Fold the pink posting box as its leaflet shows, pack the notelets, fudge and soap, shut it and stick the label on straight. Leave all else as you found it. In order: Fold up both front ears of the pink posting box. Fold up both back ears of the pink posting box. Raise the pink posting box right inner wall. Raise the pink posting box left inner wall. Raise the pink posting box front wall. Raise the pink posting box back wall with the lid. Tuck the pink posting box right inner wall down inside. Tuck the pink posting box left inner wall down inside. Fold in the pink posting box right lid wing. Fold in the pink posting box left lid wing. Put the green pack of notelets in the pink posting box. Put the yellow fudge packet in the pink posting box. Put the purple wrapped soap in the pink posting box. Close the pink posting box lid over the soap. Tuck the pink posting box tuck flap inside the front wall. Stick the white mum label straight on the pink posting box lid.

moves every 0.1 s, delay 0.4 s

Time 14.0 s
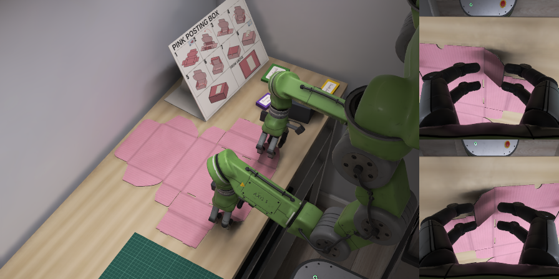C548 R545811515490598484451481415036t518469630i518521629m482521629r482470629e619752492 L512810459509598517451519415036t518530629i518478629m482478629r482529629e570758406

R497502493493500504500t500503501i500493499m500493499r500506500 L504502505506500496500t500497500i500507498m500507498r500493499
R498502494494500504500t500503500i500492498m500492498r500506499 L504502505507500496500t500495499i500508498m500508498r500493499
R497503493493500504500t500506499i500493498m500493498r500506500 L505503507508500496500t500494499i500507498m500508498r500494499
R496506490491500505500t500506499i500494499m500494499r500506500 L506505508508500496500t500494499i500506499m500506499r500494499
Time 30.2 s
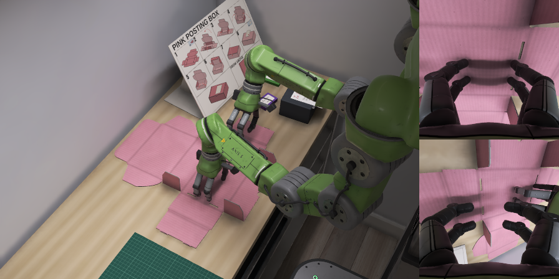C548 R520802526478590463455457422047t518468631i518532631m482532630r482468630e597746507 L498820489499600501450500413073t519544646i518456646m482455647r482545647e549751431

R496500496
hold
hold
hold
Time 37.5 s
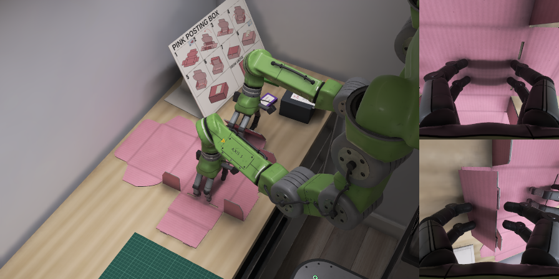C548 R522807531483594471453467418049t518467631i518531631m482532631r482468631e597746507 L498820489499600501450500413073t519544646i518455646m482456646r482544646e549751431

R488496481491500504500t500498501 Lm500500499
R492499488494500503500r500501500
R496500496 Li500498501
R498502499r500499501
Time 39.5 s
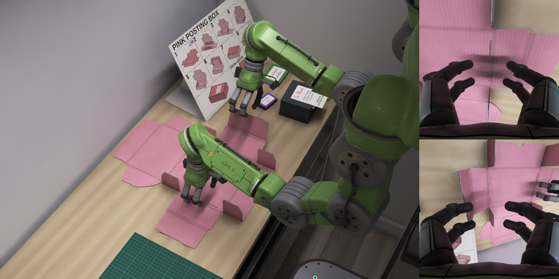C548 R523784533486596477452474416051t518466632i518534633m482534633r482466633e596738507 L490811474504600508451509414057t519537642i518464642m482465641r482535642e549751422

R488535478506500497500t500496505i500505507m500505507r500495507 L484506471t500498497r500496498
R494545488504500498500t500498503i500500501m500500501r500500501 L484512470t500497497i500504500m500503500r500496500
R497551494503500499500t500495504i500505506m500504506r500495506 L484517471498500500500t500496498r500497500
R499551496503500500500t500496503m500503504 L485519472498500501500t500496499m500502500
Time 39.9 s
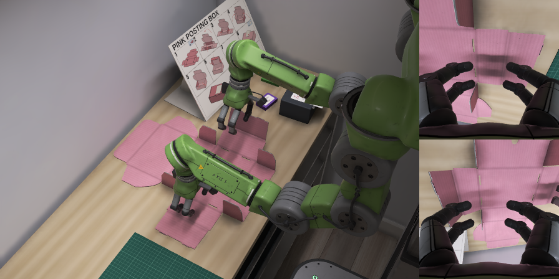C548 R515787519495600491450490414059t519463639i518537638m482537638r482463637e590738501 L484808464507599513451515414052t519535635i518467633m482468632r482533633e547750419

R500536498m500503504r500497504 L490513481t500496500
R501515500 L497505492
L500500499499500501500
R503500500 L502499500
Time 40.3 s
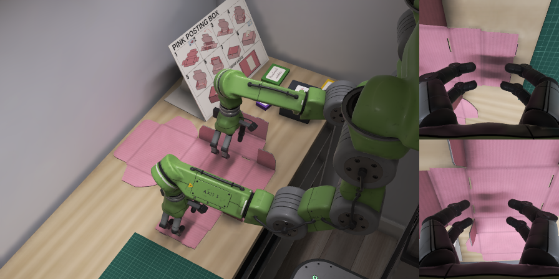C548 R511804513500600499450499413067t519458644i518541643m482541643r482459642e587743498 L477813452508599514451516414044t519532631i518471631m482471631r482528631e544751416

hold
hold
hold
hold
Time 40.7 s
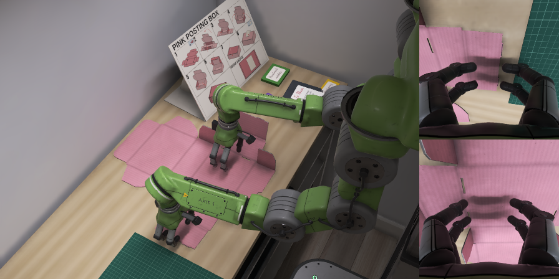C548 R511814512500600500450500413074t519455646i518545646m482545647r482455646e587746497 L474816446507599512451515414039t519528631i518472631m482472631r482528631e543752415

R501499500
R503498500 L502499501
hold
hold
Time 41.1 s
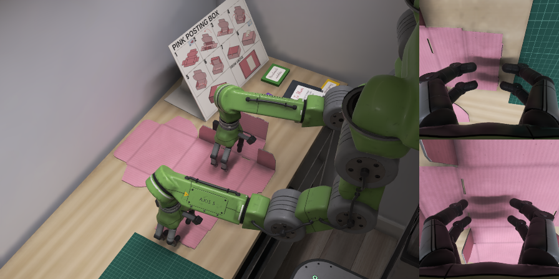C548 R511814512500600500450500413074t519455646i518545646m482545647r482456646e587746497 L474816447507599512451514414039t519528631i518472631m482472631r482528631e543752415

hold
R501515499 L500508500
R500528498 L499516500
R501528499 L499520500
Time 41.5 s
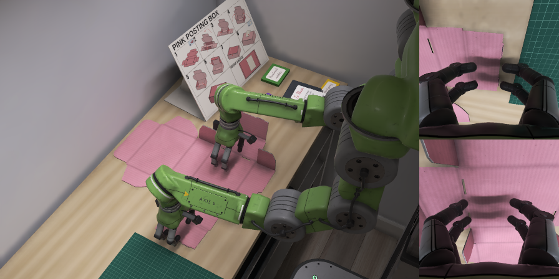C548 R511813512499600500450500413074t519455646i518545646m482545647r482456646e587746497 L474816447507599512451514414039t519528631i518472631m482472631r482528631e543752415

R500518500 L500518500
R503514500 L502511503
Rt500501500 L503505507
L503501509
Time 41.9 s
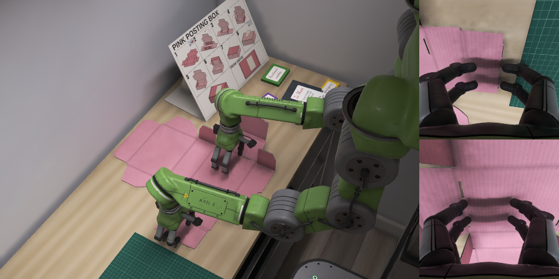C548 R511819512500600500450500413073t519455646i518545646m482544647r482456646e587747497 L474820447507599512451514414039t519528631i518472631m482472631r482528631e542753415

Ri500501502 L504501509
Rt500502501r500502502
Rr500503502 Lt500499499i500503499m500503499r500496499
Rm500502501 Lt500496499i500506498m500506498r500492498
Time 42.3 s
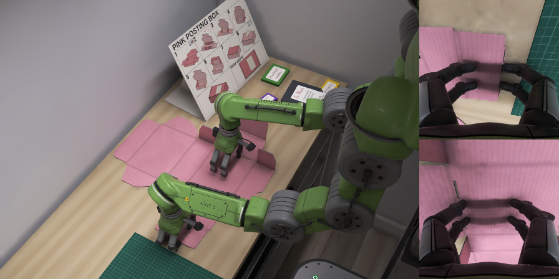C548 R510821512498600500450499413073t519455646i518544646m482544646r482454646e586747498 L474824448507599512451514414041t519529631i518472631m482472631r482528631e542753415

Ri500502502
Rt500503500r500504501 Lt500496499
L503502505
R504515501500501499500 L503501506
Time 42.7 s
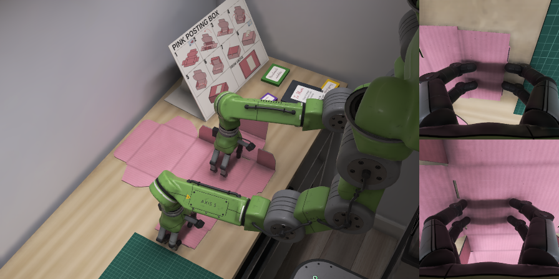C548 R510820512499600500450500413073t519454647i518543646m482543646r482454646e586747498 L475824449507599512450514414043t518532632i518473631m482473631r482531631e542753416

Rt499503500i500503502m500503501 L503497506
L503492506
Rr500504502 L504489507r500491497e503502500
Rm500503500r500505501 L504489508
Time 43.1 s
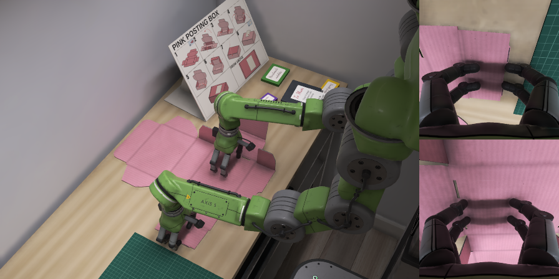C548 R510820512499600500450500413072t519455647i518543646m482543647r482454646e586748498 L475824449506599512451513414038t518532632i518478629m482478629r482531631e542753416

L505489509
R503515500t500500499 L505489509
L506490511501501499500
Rt501499500i500503501 L507490512502501498500
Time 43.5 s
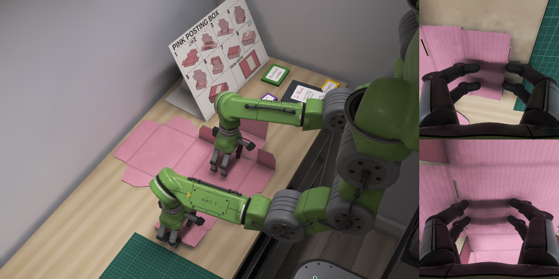C548 R510820512499600500450499413071t518457647i518544647m482544647r482455646e586748498 L475821449506599512451513414039t518533632i518478629m482478629r482532632e543753416

L508489514505500497500
Rt500499500 L508490515507500495500
Rt500499500i500504502m500500499r500506501 L509492516509500494500
L509494517509500494500
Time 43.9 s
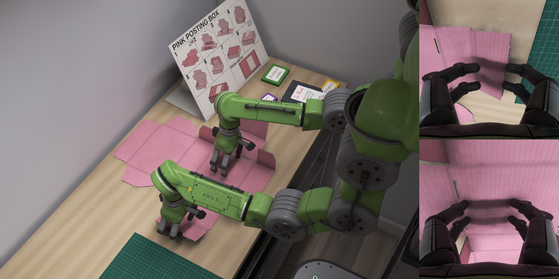C548 R510820512499600500450499413070t518457646i518544647m482546647r482455646e586748498 L476815451506599512450513414039t518533632i518478629m482478629r482532631e543753416

Rm500499500 L510496518509500494500t500495500r500493500
L510499517507501495500i500501499m500501499r500495499
Rm500499500 L509505516502501498500t500499501i500499500m500499500r500499501
Rm500499500 L508512514497500501500t500502502i500496501m500496501r500504502
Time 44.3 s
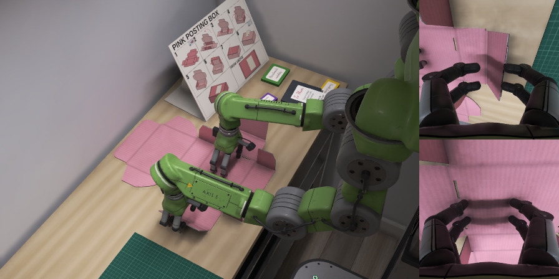C548 R510820512498600500450499413072t518456646i518544646m482546647r482455646e586748498 L479809455510598519451522416036t518530629i518478629m482478629r482528629e543751416

L505520509494500503500t500508503i500490502m500491502r500510503
L502527503491500504500t500510505m500491502r500513505
L499530499491500504500t500507502r500514505
L497520500494500504500t500502500r500507502
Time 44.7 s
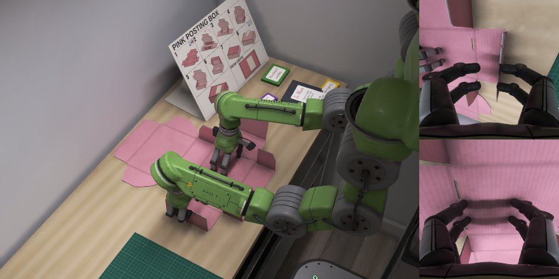C548 R511820512499600500450499413073t518456647i518545647m482545646r482456646e586748498 L482807462515595526452531418029t518523627i518478628m482478628r482521627e544750417

Rr500505502 L500504503499500501500t500500501r500502500
L503488507504500498500t500499501r500499500
Rr500505502 L505480510507499496500t500498500r500497499
Ri500503501 L506480511509500495500
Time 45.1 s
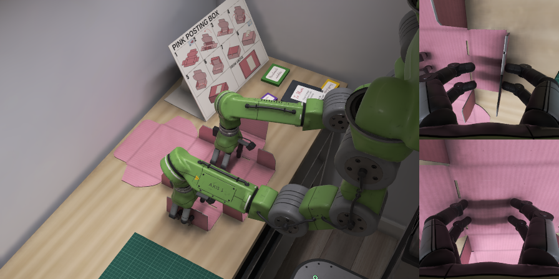C548 R511820512499600500450499413073t518456647i518545647m482545646r482456646e586748498 L484816463510598516450518415047t518532631i518469630m482469631r482532631e545753419

L506481513510500494500t500497498
Ri500503501r500505501 L506482514510500493500
L507483516510500493500t500497499
L508486517511500493500t500497499
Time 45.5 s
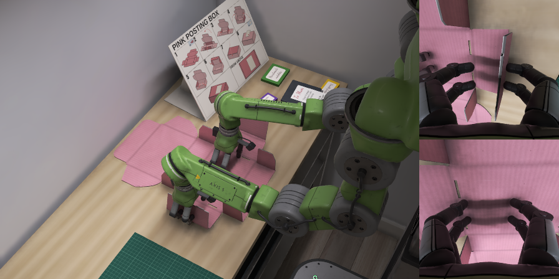C548 R511820512499600500450500413073t518456647i518544647m482545646r482456647e586748498 L485813465511598519451522416049t518534632i518469630m482468631r482534631e546752418

L509488519511500493500
L510490519510500494500
L510493520509500494500t500501501
Rr500504501 L509496519508500495500
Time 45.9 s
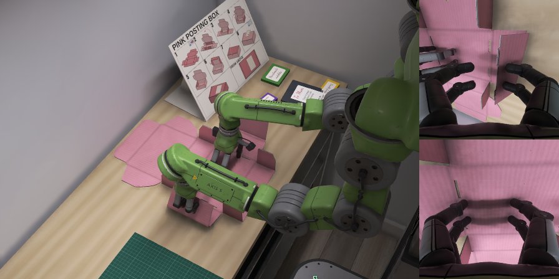C548 R510820512499600501450500413073t518456647i518545646m482545646r482456647e586748498 L488805471519593533453538420047t518532630i518469630m482468631r482532631e545750418

L505498513505500497500
Ri500502501 L502500505t500501500
L500501502501500499500
L499501501
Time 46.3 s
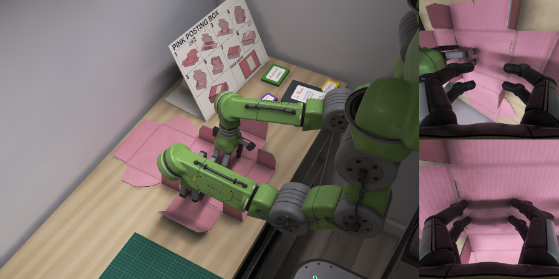C548 R511820512499600501450500413073t518456647i518545646m482545646r482456647e586748498 L493800479526585546457553427046t518530630i518469630m482468631r482532631e545749418

Ri500501502
hold
hold
Rr500504501 L498502501
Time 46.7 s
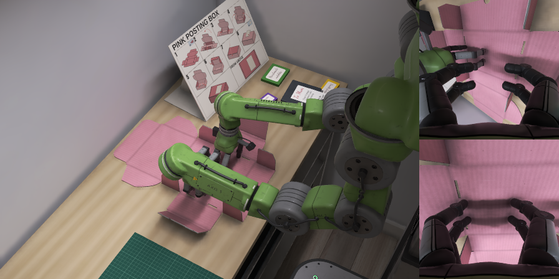C548 R511820512499600501450500413073t518456647i518545646m482545646r482456647e586748498 L495799482529582550459557429047t518532631i518469630m482468631r482532631e545749418

L497503502
hold
L498501501
hold
hold
